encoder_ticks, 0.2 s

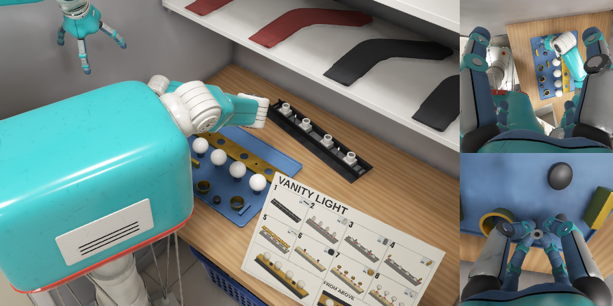R joints 18 51 -35 115 51 -94 -34, 345 -316 30, -1 0 -100, 17 99 0, 10, tips 0 -11 123, 12 0 124, 0 13 123, -12 0 124. L joints 155 22 -92 88 136 -67 -122, 273 -140 510, 32 -19 -93, 78 -50 37, 126, tips 0 73 123, 73 0 123, 0 -73 123, -73 0 123. Torso joints 557. Base. Camera -698 70 1157, 58 -36 -73, -51 -86 2
2247,2628,1644,3353,2634,982,1661,10,0,-11,123,12,0,124,0,13,123,-12,0,124,3806,2299,1001,3045,3598,1288,663,126,0,73,123,73,0,123,0,-73,123,-73,0,123,557,0,0,2048

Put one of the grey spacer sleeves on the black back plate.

2248,2628,1645,3352,2635,981,1661,0,0,2,116,-6,0,113,0,-5,113,5,0,113,3806,2299,1001,3044,3598,1288,663,126,0,73,123,73,0,123,0,-73,123,-73,0,123,557,0,0,2048
